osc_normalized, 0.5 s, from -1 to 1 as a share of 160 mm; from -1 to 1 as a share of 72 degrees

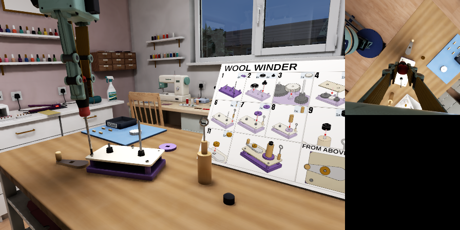R 573 172 222, 0 0 -100, 92 40 0, 31. Base. Camera 208 -296 270, 84 49 -22, 50 -87 -4

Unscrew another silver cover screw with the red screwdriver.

[0.020, 0.000, -0.002, -0.001, 0.004, -0.603, 1.00, 0.000, 0.000, 0.000]
